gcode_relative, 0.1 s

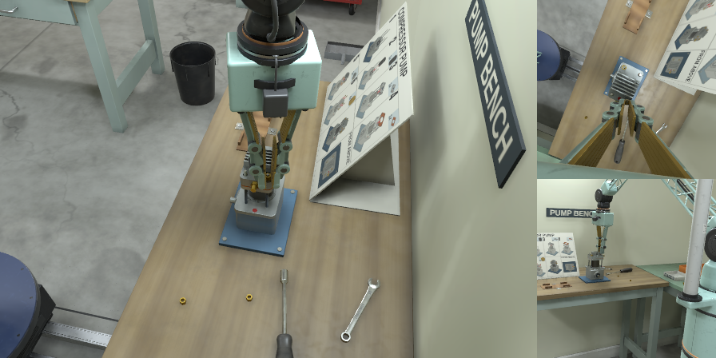R 935 124 187, 0 0 -100, 96 29 0, 10. Base. Camera 1027 -374 725, -12 67 -74, 98 20 2

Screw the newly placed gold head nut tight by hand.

G91 G1 X-1.7 Y-0.7 Z-0.1 A0.0 B-0.2 C-8.6 S6.9
